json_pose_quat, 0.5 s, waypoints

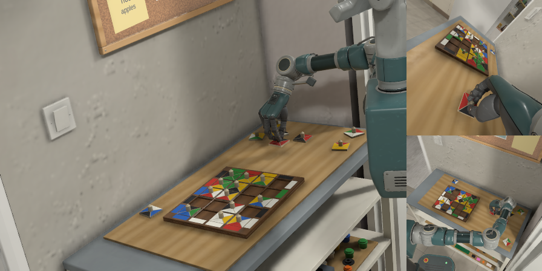R 421 -532 896, 0 0 -100, 55 83 0, 5, tips 15 35 124, 24 54 125, 6 56 125, -9 40 60, -21 40 54. Base. Camera 43 1323 1691, 30 -88 -37, -95 -26 -16
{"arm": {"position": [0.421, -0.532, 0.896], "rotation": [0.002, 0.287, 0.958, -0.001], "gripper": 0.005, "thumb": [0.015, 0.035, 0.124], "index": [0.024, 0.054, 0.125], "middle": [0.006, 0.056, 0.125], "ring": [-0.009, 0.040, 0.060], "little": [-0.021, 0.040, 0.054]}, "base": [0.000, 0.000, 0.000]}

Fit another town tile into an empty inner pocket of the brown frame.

{"arm": {"position": [0.459, -0.422, 0.919], "rotation": [0.000, 0.489, 0.872, 0.004], "gripper": 0.000, "thumb": [0.016, 0.043, 0.122], "index": [0.023, 0.050, 0.124], "middle": [0.006, 0.052, 0.123], "ring": [-0.010, 0.041, 0.058], "little": [-0.021, 0.041, 0.052]}}
